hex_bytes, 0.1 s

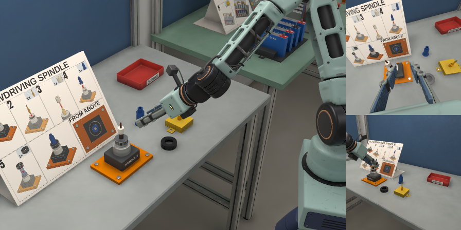R -47 812 1100, -60 70 38, 54 1 84, 46. Camera 977, 2 59 81, 100 -3 0

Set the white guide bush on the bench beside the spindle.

8557388208448027B6AB9
